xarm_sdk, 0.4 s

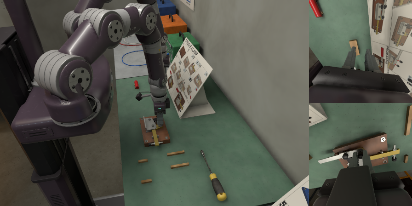R 330 95 69, 0 1 -100, -11 -99 -1, 16. L 392 381 131, 0 0 -100, 94 -35 0, 28. Base. Camera 213 -694 758, 10 80 -59, 99 -16 -6
right.set_servo_cartesian([329.8, 94.6, 68.6, -179.5, -0.1, -6.2])
right.set_gripper_position(144)
left.set_servo_cartesian([391.8, 381.3, 130.8, 180.0, 0.2, 69.8])
left.set_gripper_position(254)
base.move(0.0, 0.0, 0.0)

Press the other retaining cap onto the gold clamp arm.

right.set_servo_cartesian([329.7, 94.9, 58.0, -179.5, -0.1, -6.2])
right.set_gripper_position(0)
left.set_servo_cartesian([391.9, 381.2, 130.9, 179.9, 0.2, 69.8])
base.move(0.1, -0.1, 0.0)
